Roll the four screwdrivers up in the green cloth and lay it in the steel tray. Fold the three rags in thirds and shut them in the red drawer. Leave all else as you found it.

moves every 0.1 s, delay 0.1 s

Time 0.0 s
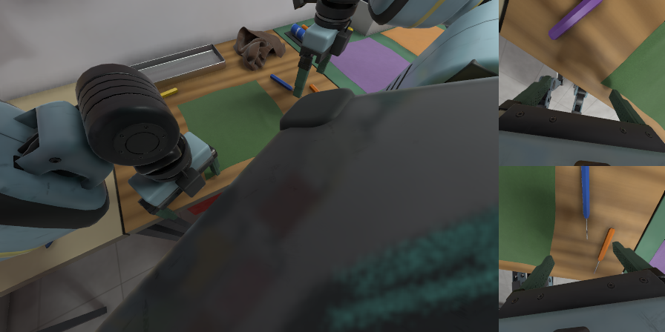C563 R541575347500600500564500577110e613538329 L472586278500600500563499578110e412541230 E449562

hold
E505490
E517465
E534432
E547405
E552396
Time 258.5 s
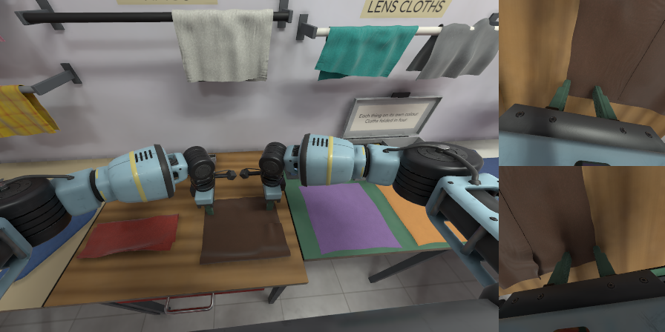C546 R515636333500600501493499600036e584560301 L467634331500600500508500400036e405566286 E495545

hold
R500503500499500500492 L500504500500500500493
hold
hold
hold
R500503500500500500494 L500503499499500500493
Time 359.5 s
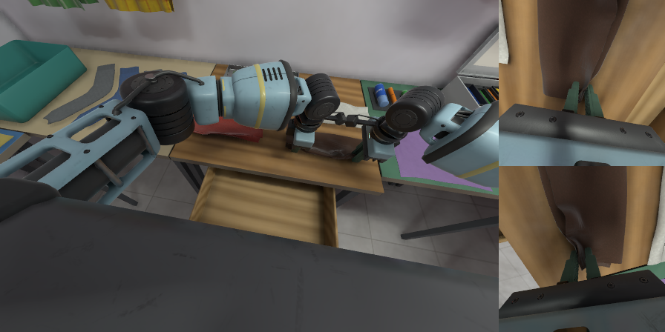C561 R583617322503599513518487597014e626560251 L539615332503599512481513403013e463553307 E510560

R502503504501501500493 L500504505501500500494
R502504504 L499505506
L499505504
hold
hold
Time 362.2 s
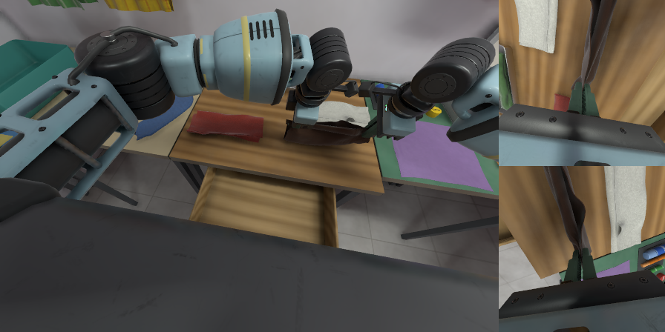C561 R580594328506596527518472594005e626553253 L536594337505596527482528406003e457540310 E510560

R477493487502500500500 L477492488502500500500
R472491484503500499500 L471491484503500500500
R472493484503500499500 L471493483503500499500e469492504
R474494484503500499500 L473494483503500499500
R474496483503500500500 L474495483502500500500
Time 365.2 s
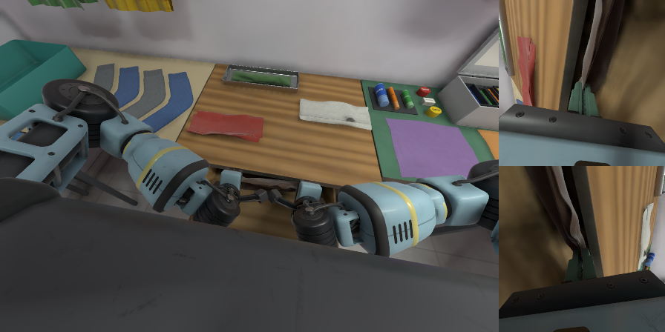C561 R537625299514571569513429569005e605566270 L491624308513571569486570430003e423559310 E510560

R501509500 L500510500
R500508499498500500500 L499508499499499500500
R499508499 L499507499498499500500
R500507498497500501500 L500507498497500501500
R500508497496500501500 L500507498496500501500
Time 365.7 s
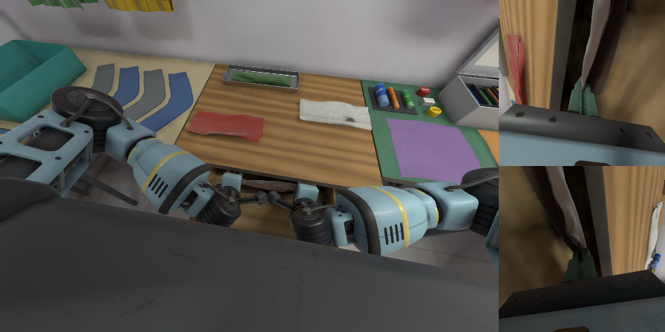C561 R537630299513572568514431571005e605570269 L491629308513572568487569429003e423562309 E510560

R500508496495500501500 L500508496495500501500
R498510494494500501500 L498510494494500501500
R498511491492500502500 L498511491492500501500e498500500
R498511489491500502500 L498511489491500501500
R498511489490500502500 L498511488490500502500
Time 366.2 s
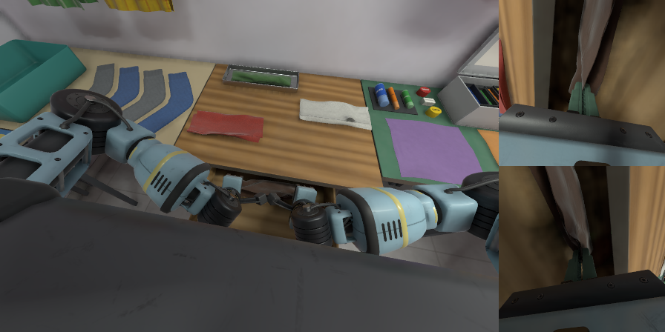C561 R536635295511580559515440579005e606571267 L491634305511580559485560421003e423563309 E510560

R498511489489500502500 L498511488489500502500
R498510489489500502500 L498510489488500502500
R498510490489500502500e502497500 L498510490488500502500
R498510490489500503500 L498510490489500502500
R498509490488500503500 L498509490489500502500
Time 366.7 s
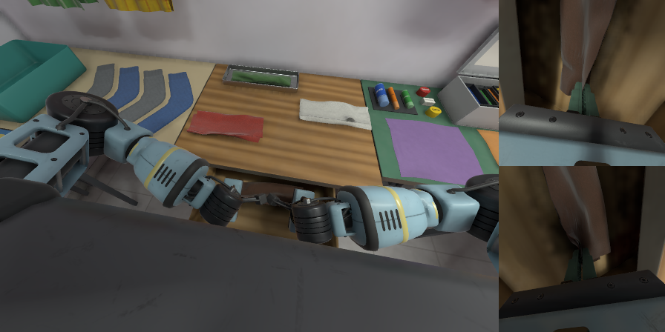C561 R535641290508591542517457589005e606572267 L490640299508591541483542411003e421563308 E510560

R499508491489500502500 L498508491489500502500
R499507492490500502500 L498508492489500502500
R498506494491500502500 L498509493490500502500
R499505495492500501500 L498509493490500502500
R499505496493500501500 L498509494491500502500
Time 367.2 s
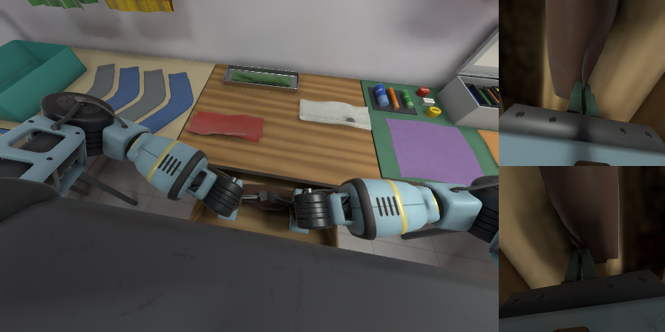C561 R534644286505597525518475595005e607572266 L489643296505597525482526405004e419563308 E510560

R499506496493500501500 L499508495492500502500e501499501
R500507496494500501500 L499507496493501501500e502500500
R500507496494500501500 L499508497494501501500e501500500
L498508498496500501500
hold
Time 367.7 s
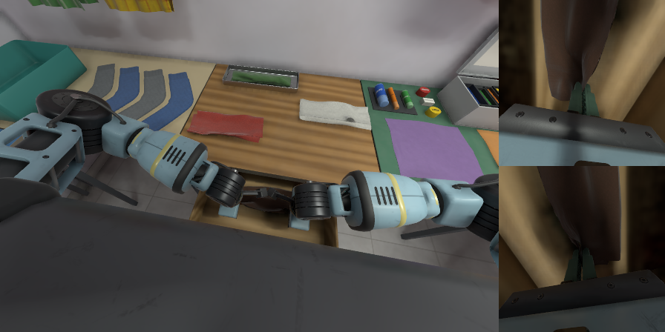C561 R534645285503599515518484597005e608571266 L489644295504599515481515403003e419562309 E510560

R501507498
hold
L498507497
R501503498 L498503497
R501498497 L498499498
R500496498 L499496499
R500494499 L499495499
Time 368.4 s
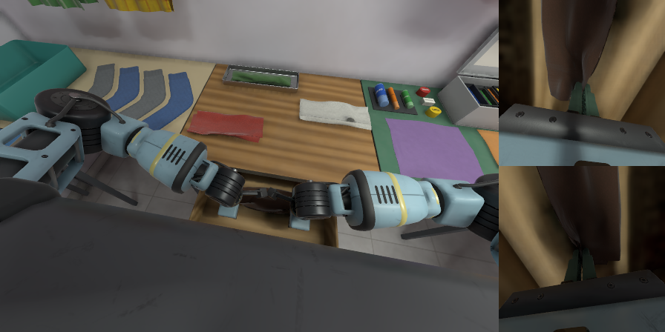C561 R534644284503599514518486597005e608571266 L489643294503599514481514403003e418561308 E510560

R499496498 L499497497
R499498496499500500500 L499498494499500501500
R499499493498500501500 L498499491
R499499492 L498500490499500500500
R499500492498500500500 L498500491498500500500
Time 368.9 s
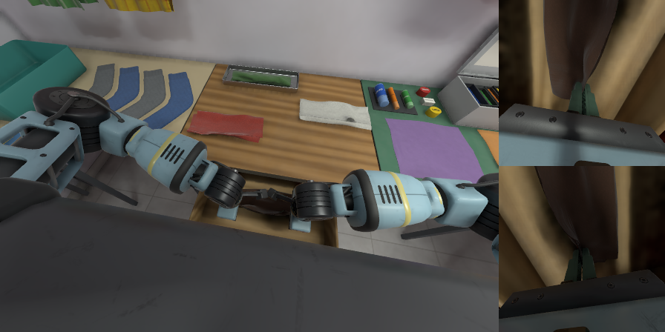C561 R533642282502599513518487597005e608570266 L488641291502599513481513403003e419561308 E510560

R499501494498500500500 L498500493
R499502497498500500500 L499501496498500501500
R500502499498500500500e499497502 L500503499497500501500
R500503501497500501500 L501504501497500500500
R500504501 L500504501498500500500
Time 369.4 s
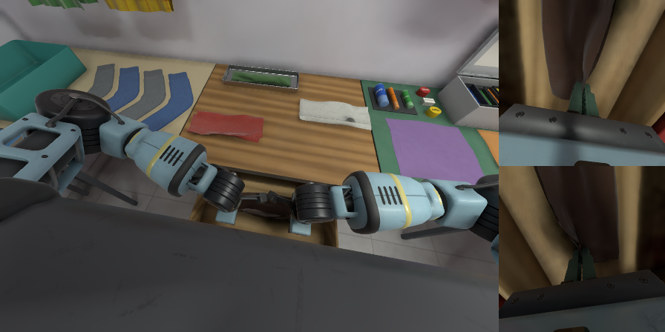C561 R533643280502600509518491598005e608570266 L488642288501600508481509402003e418562308 E510560

L500503500
R501501500499500500500 L500502500499500500500
hold
hold
hold
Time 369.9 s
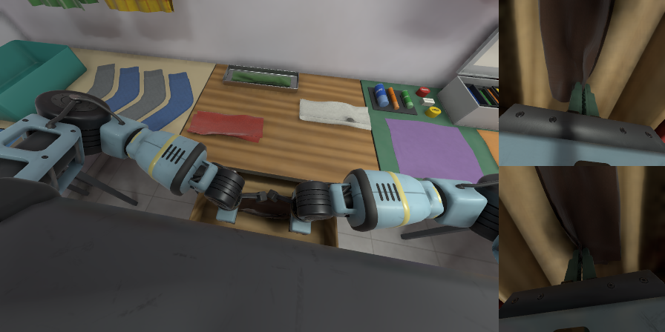C561 R533644280501600507519493598005e608570266 L488643289502600507481507402003e418562308 E510560

R500503500 L500503500
R500504500500500500509 L500504500500500500511
R500504498 L500504498
R500503496500500500506 L499502496500500500510
R499502495 L499502495
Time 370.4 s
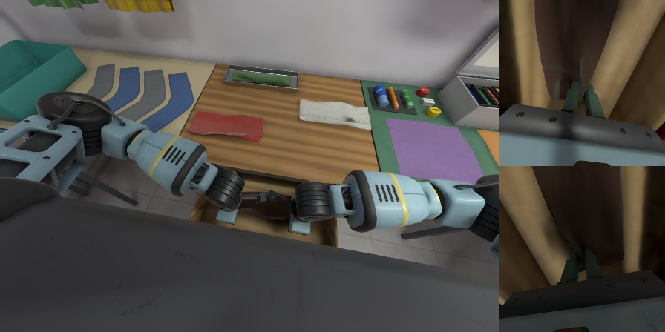C561 R533645279501600507519493598019e608571266 L488644288502600507481507402019e418563308 E510560

R499502496499500500505 L499502496500500501505
R499502496 L499501496499500501500
R500502496499501500505 L499502497499500500505
R500502496 L499502497499500500500
R500502496499500500505 L499501497499500500505
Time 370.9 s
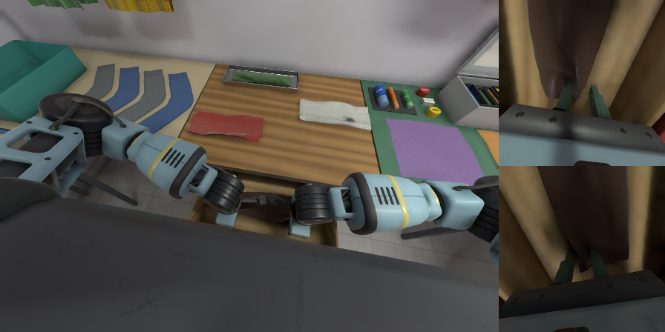C561 R533645278501600507519493598029e608572266 L487644286502600507481507402029e418564308 E510560

R499502496 L499501496
R499502496499500500505 L499501497499500501505
R499502496 L499502497
R499502496499500501505 L499501497499500500505
R499502496 L499501496
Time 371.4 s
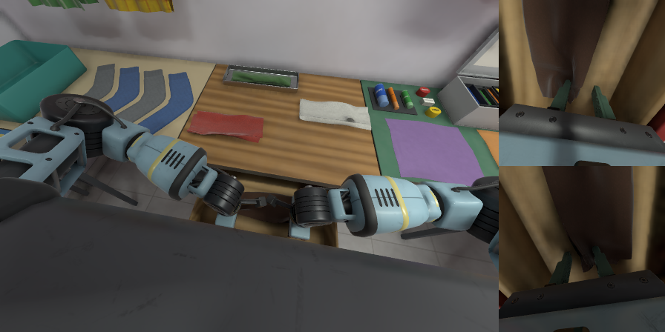C561 R532645276501600506519494598044e608572266 L487644285501600506481506402044e419564308 E510560

R499502496499500500505 L499501497499500500505
R499502496 L499501497
R499500496 L499500497
R499493496 L500494497
R500485498498500501500 L500486499499500501500
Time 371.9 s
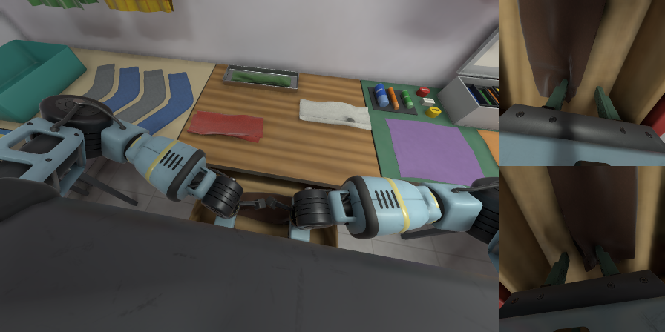C561 R532644274501600505519495598050e608572265 L486643283501600505481505402050e418564307 E510560

R500479502497500501500 L501479503497500501500e499484505
R500479504496500501503 L501478504496500501503e497482505
R500486504497500501500 L501486503497500500500
hold
hold
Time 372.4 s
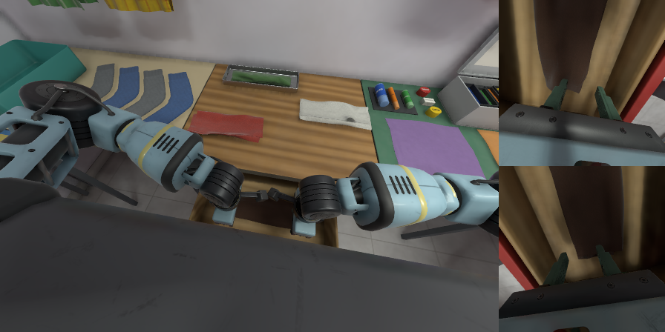C561 R532635275500600500519500598053e609568266 L487634284500600500481500402053e417558309 E510560

hold
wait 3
R503501509499500500484 L500501511499500501484
R505501517499500500472 L501502521499500501472
R506502519 L501503524
R505504516499500500481e500495502 L501504520500500500487
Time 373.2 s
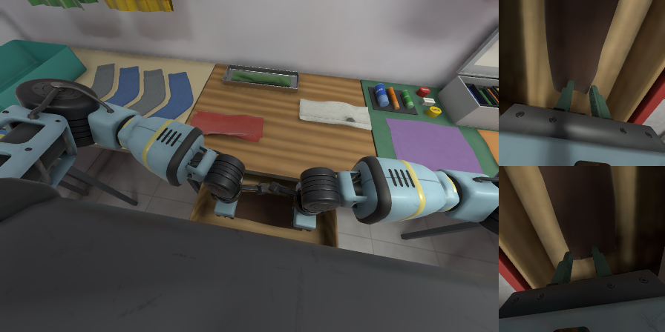C561 R534636280500600500519500598029e609567266 L487635289499600499481499402025e417557309 E510560

R505506514 L501505516
R504507512500500500496 L501507513499500500496
R503508509500500500500 L500509510
R502509506 L500510507
R501511503 L500511503
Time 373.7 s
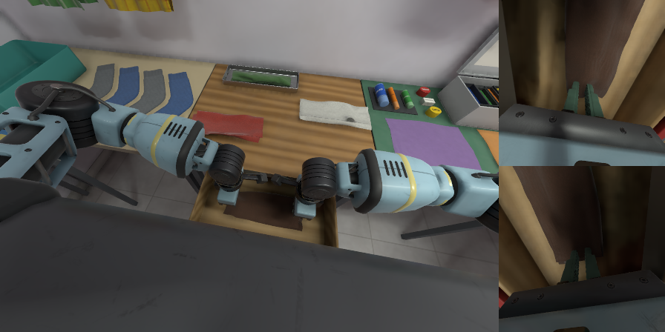C561 R536639286500600499519501598013e609566267 L488639297499600498481498402013e416558309 E510560

R500511501 L500510501
R500507500 L500506500
hold
L500501500
hold
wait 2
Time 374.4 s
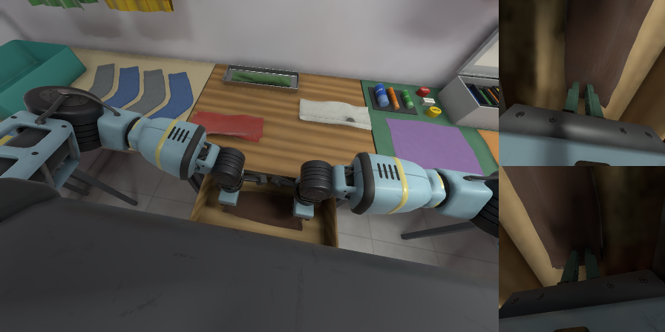C561 R536643287500600499519501598013e609568266 L488642297499600498481498402013e417560308 E510560

R500502500 L500502500
R500504500 L500504500
R500505500 L500505500
R500504500 L500505500
L500503500
hold
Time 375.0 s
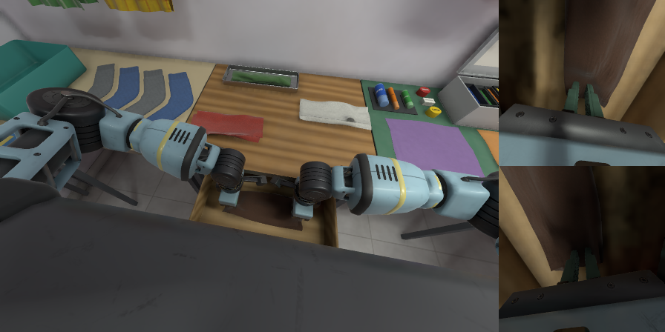C561 R536644287500600499519501598013e609569266 L488643298499600498481498402013e417561308 E510560

hold
R500503498499500500510 L499503498500500500510
R499502496499500500519 L499503495500500500519
R499502494 L498503493
R500503494500500500511 L498502493500500500510e501499500
R500503493 L498502493
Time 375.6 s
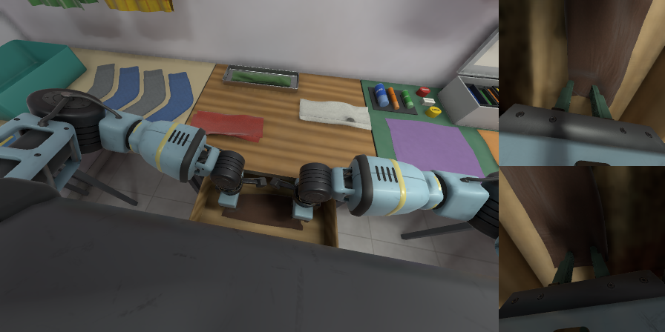C561 R535644285500600498519502598038e608569266 L487644296500600498481498402038e417561308 E510560

R500503495500500500510 L499502494500500500510
R499502494 L499502494
R500502494499500500510 L498502493499500501510
R500503493 L498502493
R500503494499501500509 L498502493500500500510
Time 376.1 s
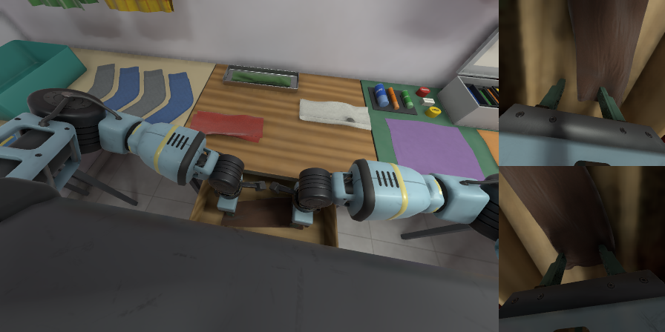C561 R535644283500600498518502598062e609570266 L487644293500600498481498402061e417561308 E510560

R500502493 L498501493
R500503494499500500510 L498501494500500500510
R500503494499500500500 L498501494
R500503494499501500510 L499501494500501501509
R500502493 L499501494
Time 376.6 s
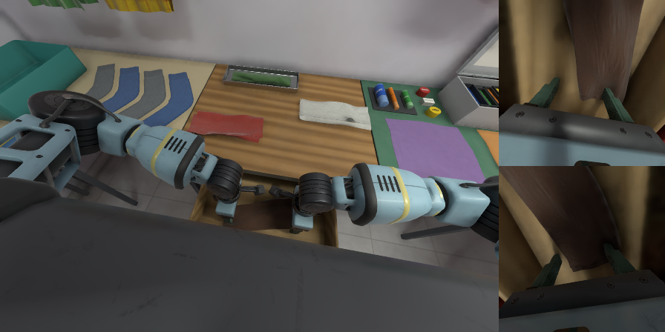C561 R534644280499600499518501598087e609570265 L486644290500600498481498402087e416562308 E510560

R500501494 L499499494500500500500
R500495495 L499492496
R500487497499500500495 L500485499500500500496
R500483500 L500483501
R500484500500500500490e501489504 L500484501501500500489
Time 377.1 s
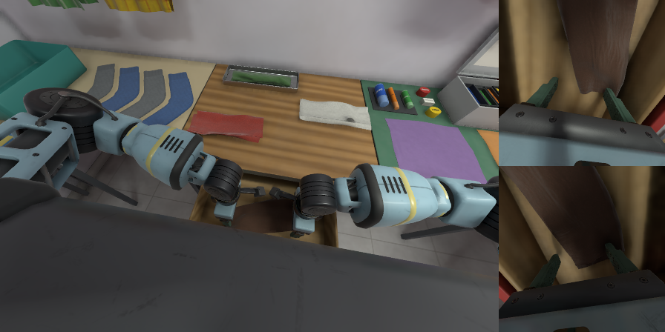C561 R534640278500600498519502598085e610569265 L486639288499600497481497402085e416560308 E510560

R500486501501500500500 L500486501502500500500
R500488500502500499500 L500489500502500500500
R500493500 L500494500
hold
hold
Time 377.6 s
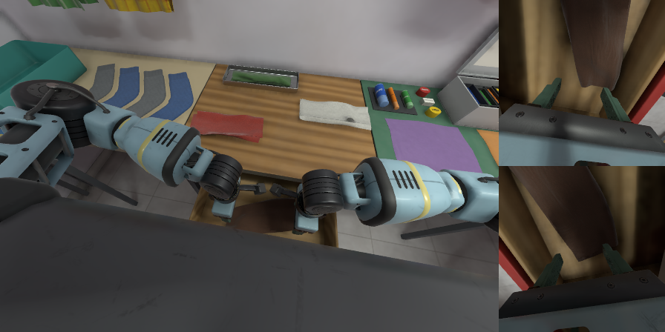C561 R534635278500600500519500598075e610566266 L486634288499600500481500402074e415557309 E510560

L502503495502500499474
L503506490503500499460
L503507490503500499460e508505501
L502507493503500499462
L502508495503500499500
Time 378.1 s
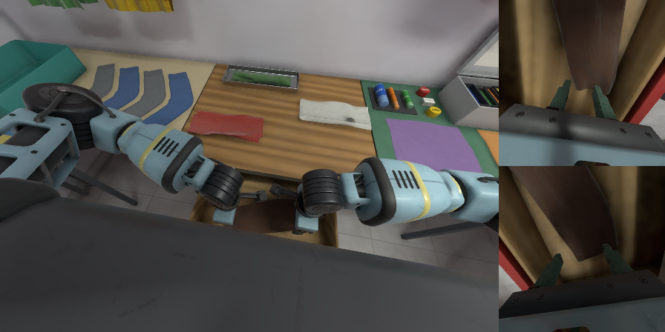C561 R534635278500600500519500598075e610566266 L487636285501600504481504402034e417559309 E510560

L503509497503500500485
L502510498503500500500
L501509499
L501507500
L501506500
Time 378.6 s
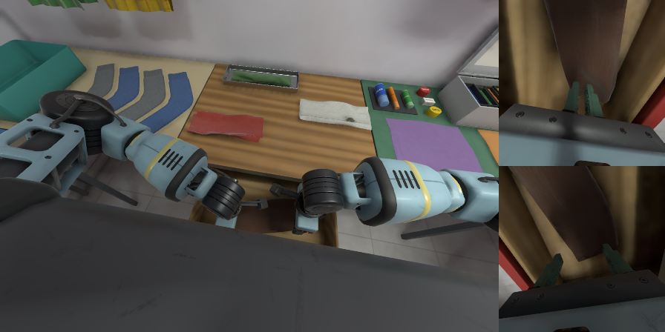C561 R534635278500600500519500598075e610566266 L488641283501600508481508402012e420563308 E510560

L500505500
L500504500
hold
L500501500
hold
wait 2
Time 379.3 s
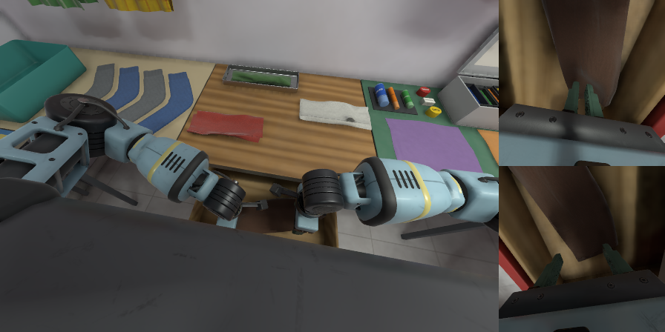C561 R534635278500600500519500598075e610566266 L488643283502600508481508402012e420564308 E510560

L500501500
L500503500
L500503501501500500500
L500501503
L500501507502500500500
L500501510502500500500
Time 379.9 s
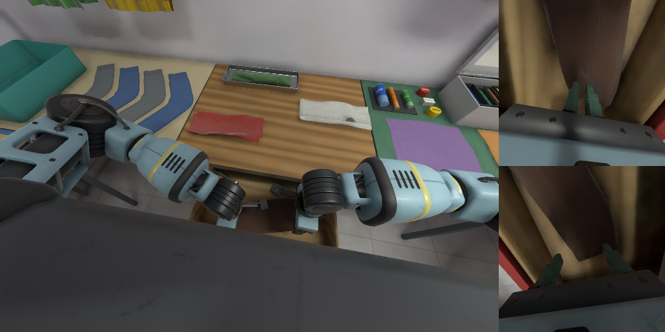C561 R534635278500600500519500598075e610566266 L488643284502600509481509402012e420564308 E510560

L499501511503500499500
L499501512503500499500
L500501512504500500500
R500500500 L500502512504500500500
L500502511503500500500
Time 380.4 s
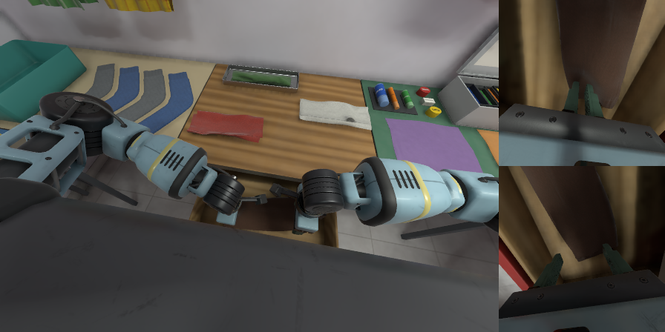C561 R534635278500600500519500598075e610566266 L488643290503599514481515403012e419563308 E510560

L500502512504500499500
L500502513504500499500
L500502513504500500500e501496501
L500502512504500500500
L500502510504500500500
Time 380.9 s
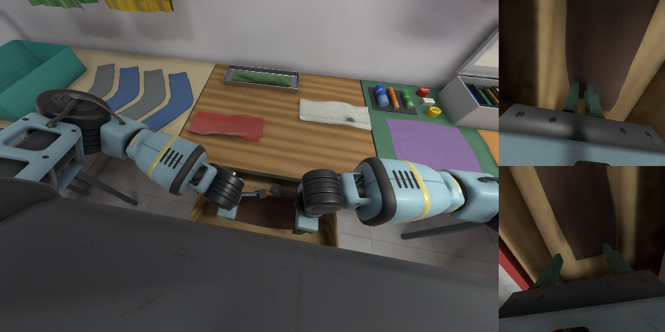C561 R534635278500600500519500598075e610566266 L489643296504598520481520404012e418562308 E510560

L500502508503499500500
L500502506502499500500
L499498503
L499493500500500500500
L499487496499500500500
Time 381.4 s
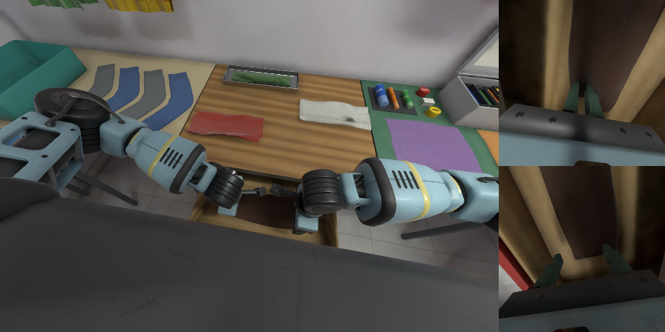C561 R534635278500600500519500598075e610566266 L488642298504597523482523404012e418561308 E510560

L499483493498500501505
L498482491496500501500
L498481490496500501513
L498480490496500501500
L498480489495500501500e499486503
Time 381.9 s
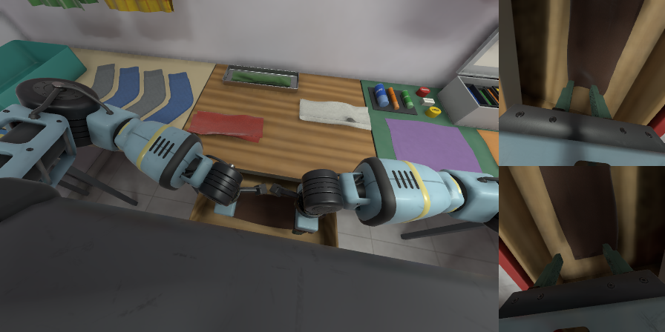C561 R534635278500600500519500598075e610566266 L488633293503598518481518403030e417557309 E510560

L499487492
hold
L500500500
hold
hold
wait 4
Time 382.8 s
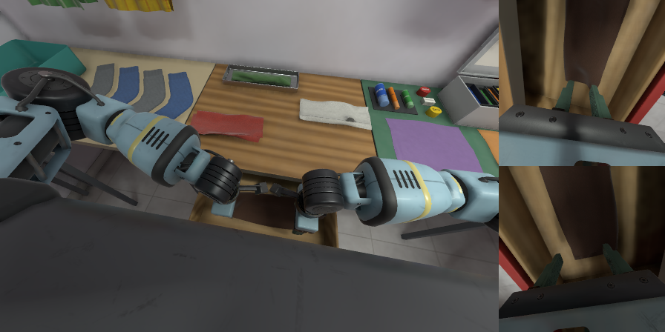C561 R534635278500600500519500598075e610566266 L487628291502599514481514403030e417553310 E510560

R499491500502500500496 L499492501500500500503
R499481501505500500492 L499484501500500500506
R499477503506500499500 L498480501
R498478503504500499500 L497480502500500500504
R496478504503500499500 L497481503
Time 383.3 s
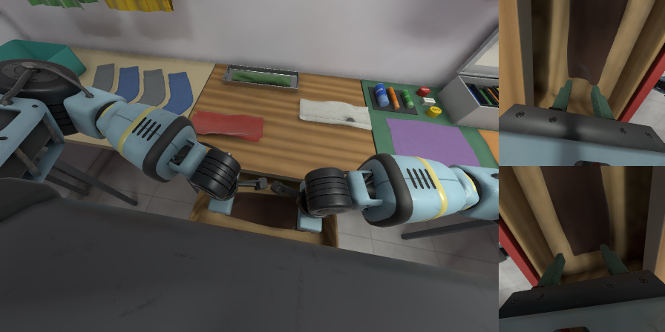C561 R534626278501600507519493598067e610562268 L486621292503599514481514403040e415548310 E510560

R496478506502500499496 L496481503499500500503
R494477509 L493480506
R490475513e491483511 L490480510499500500504
R486475519e487481514 L486480516
R483476524500500501497 L483480521498500500503
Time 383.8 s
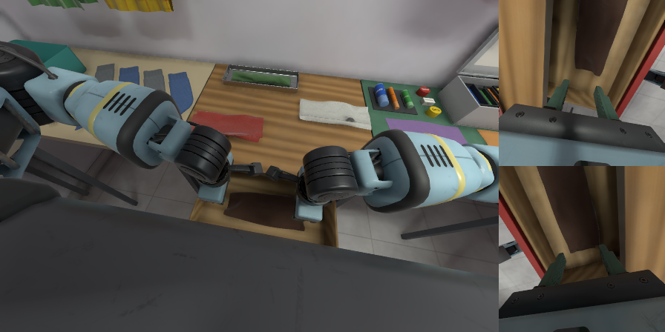C561 R530615283502600509519491598063e608557271 L483611295503599513481513403047e410543309 E510560

R482480526 L481484523
R482484527 L481488525498500501500
R482490528 L481494526498500501500
R482494530500500500500 L482497527498500501503e482493491
R481497531499500500500 L482498529
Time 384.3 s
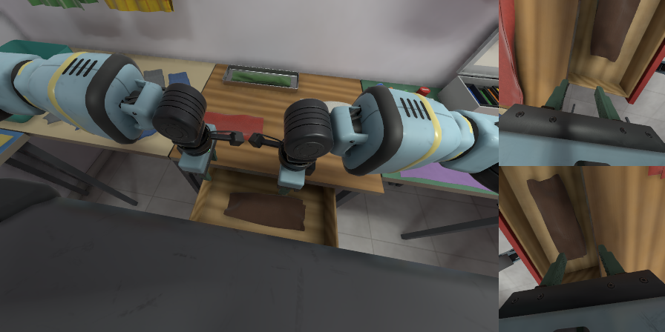C561 R521606298502600508519491598060e598550279 L473605308502600509481509402053e397538304 E510560

R481497532499500500497 L481498531499500500500
R481497533 L481499534498500500500
R481497533499500501500 L482500534
R482498533 L483500534499500501500
R484499533 L483499533499500501503
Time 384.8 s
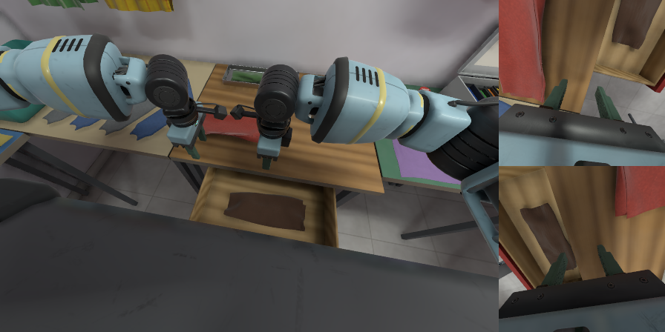C561 R511605315501600506519494598057e585549285 L463604326501600506481506402053e390537300 E510560

R485499532500500500500 L485499531
R487499530e476494505 L487500529
R489501527 L490502527500500500500
R491503526500500501500 L491503525e505498503
R492506524 L492506524
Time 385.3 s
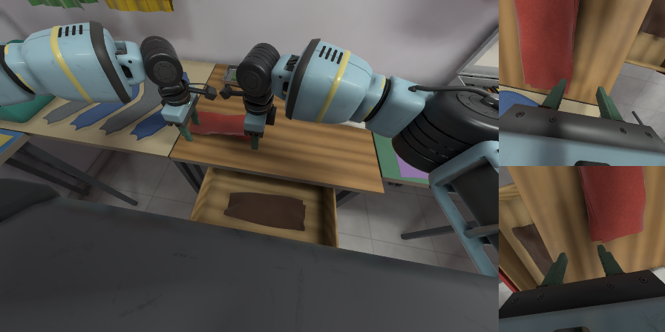C561 R503605333501600505519495598057e569548288 L456604343501600505481505402056e391537300 E510560

R493507523 L493508523
R494510522 L494511521
R495510521 L495509520
R497507512 L497506512
R499502504
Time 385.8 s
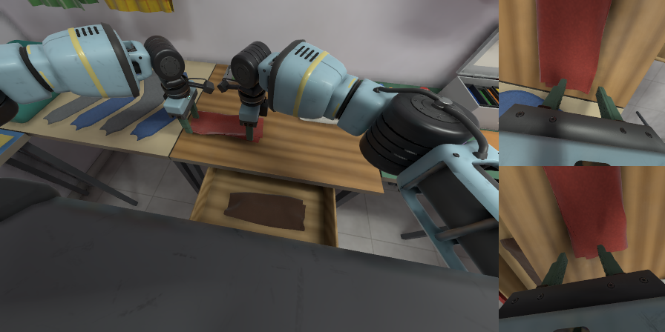C561 R500609343501600505519495598057e559550289 L453609353501600505481505402056e394540302 E510560

hold
hold
R498503500501500500495 L501503498501500500496
R496507499502500499493 L503507496501500500494
R495508498 L503508496
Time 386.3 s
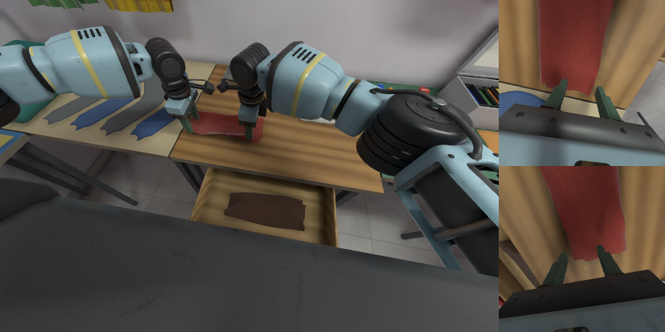C561 R499610344501600506519494598050e557550289 L453610353501600506481506402050e394540302 E510560

R497507499 L502507498501500500500
R499507500 L501507499
R500507500 L500507499
R500507500 L500507500
R500506500 L500506500
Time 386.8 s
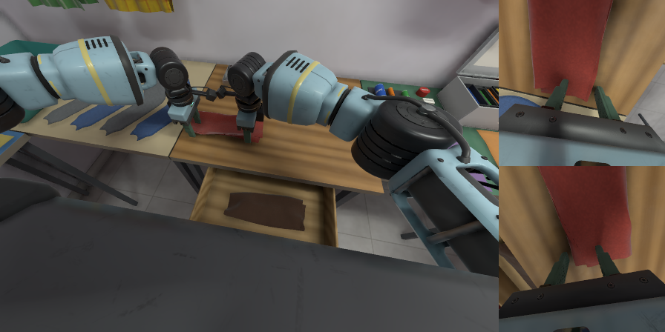C561 R498614343502600507519493598050e556552288 L454614352501600507481507402050e394542302 E510560

R500504500
hold
L500500500
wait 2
R500501500 L500502500
R500503500 L500504500
